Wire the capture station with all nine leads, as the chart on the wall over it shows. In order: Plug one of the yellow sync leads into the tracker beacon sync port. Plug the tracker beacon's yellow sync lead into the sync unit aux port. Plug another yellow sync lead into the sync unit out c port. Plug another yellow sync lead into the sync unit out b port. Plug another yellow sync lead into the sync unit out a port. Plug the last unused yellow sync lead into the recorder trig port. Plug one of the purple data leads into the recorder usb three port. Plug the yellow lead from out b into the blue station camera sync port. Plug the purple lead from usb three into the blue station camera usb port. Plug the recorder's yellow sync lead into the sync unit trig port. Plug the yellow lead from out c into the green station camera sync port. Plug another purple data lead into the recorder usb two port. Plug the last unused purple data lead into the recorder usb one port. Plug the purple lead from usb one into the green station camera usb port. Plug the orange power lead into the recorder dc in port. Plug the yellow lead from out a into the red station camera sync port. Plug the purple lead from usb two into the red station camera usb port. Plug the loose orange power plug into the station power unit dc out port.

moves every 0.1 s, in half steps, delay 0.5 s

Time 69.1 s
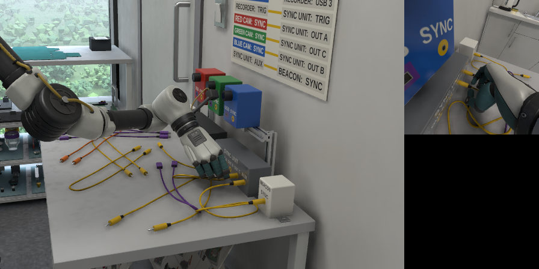C519 R515618520541590514538497407005t517533606i518562608m506544574r490540566l479539559e424571482

hold
hold
hold
hold
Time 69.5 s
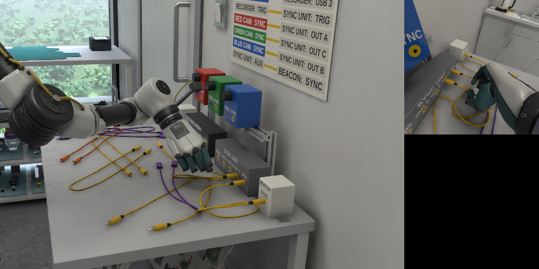C519 R503613516542590514538497407005t517533606i518562608m506544574r490540566l479539559e424567469

hold
R499494501
R499486501e500490500
R499470501e500474500
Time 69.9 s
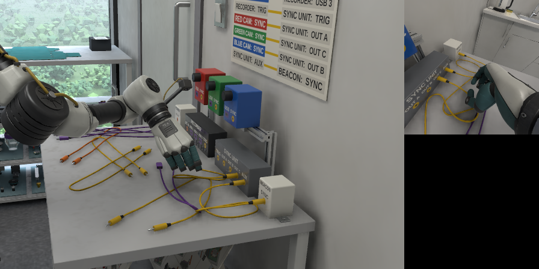C519 R500612515541590514538497407005t517533606i518562608m506544574r490540566l479539559e424566467

R499452501e500458500
R497440500e501450499
R497442500e501450499
R497454500e499456501
